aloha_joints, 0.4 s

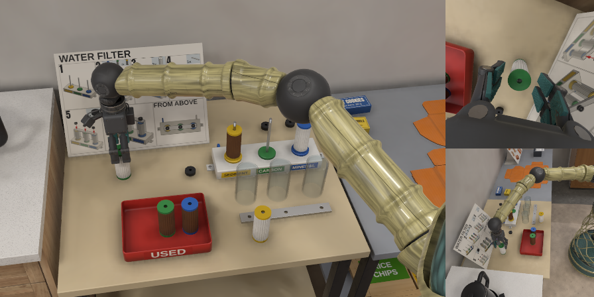R joints 106 22 55 53 119 78 -25, 998 -232 105, 0 0 -100, 75 -66 0, 66. Torso joints 564. Camera 135 426 1132, 44 -57 -70, -78 -63 2
[1.842, 0.380, 0.968, 0.918, 2.083, 1.356, -0.444, 0.59, 0.564]

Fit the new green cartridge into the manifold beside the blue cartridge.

[1.811, 0.380, 0.964, 0.922, 2.071, 1.320, -0.439, 0.59, 0.564]
